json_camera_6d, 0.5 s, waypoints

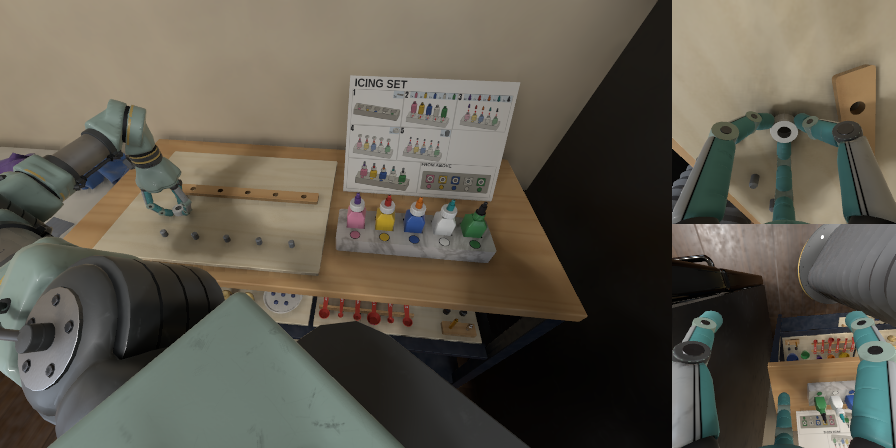R 397 191 206, 0 66 75, -76 -49 43, 142, tips 0 -82 147, 71 41 147, -71 41 147. L -417 -43 723, 0 66 75, -7 -75 66, 28, tips 0 22 147, 19 -10 147, -19 -11 147. Base. Head 41 49. Camera 1403, 0 -66 -75
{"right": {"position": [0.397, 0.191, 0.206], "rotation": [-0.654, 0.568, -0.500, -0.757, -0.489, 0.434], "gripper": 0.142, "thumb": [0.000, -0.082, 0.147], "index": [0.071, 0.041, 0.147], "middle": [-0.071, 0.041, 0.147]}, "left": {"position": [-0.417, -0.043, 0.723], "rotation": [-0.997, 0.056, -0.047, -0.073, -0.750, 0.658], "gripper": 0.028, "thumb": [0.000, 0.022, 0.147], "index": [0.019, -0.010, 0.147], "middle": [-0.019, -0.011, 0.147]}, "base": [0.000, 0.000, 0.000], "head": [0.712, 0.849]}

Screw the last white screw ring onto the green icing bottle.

{"right": {"position": [0.397, 0.191, 0.206], "rotation": [-0.654, 0.568, -0.499, -0.757, -0.489, 0.434], "gripper": 0.142, "thumb": [0.000, -0.082, 0.147], "index": [0.071, 0.041, 0.147], "middle": [-0.071, 0.041, 0.147]}, "left": {"position": [-0.327, -0.045, 0.668], "rotation": [-0.964, 0.200, -0.173, -0.265, -0.725, 0.636], "gripper": 0.012, "thumb": [0.000, 0.010, 0.141], "index": [0.003, -0.002, 0.139], "middle": [-0.005, -0.002, 0.139]}, "base": [0.000, 0.000, 0.000], "head": [0.710, 0.849]}
